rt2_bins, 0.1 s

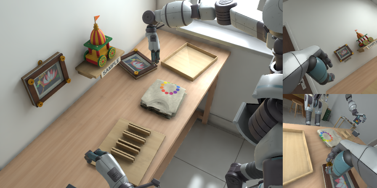R 766 -360 74, 0 0 -100, -55 84 0, 16, tips 21 39 153, 33 75 154, 9 77 154. L 533 472 248, 75 -15 -64, -63 13 -77, 24, tips 21 -35 153, 30 -80 155, 6 -80 155. Base. Camera 115 820 1112, 38 -60 -71, -85 -53 -1

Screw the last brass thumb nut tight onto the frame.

0 128 128 127 128 128 128 253 128 128 128 128 128 128 128 128 128 128 128 128 128 128 128 203 128 128 128 128 128 128 128 128 128 128 128 128
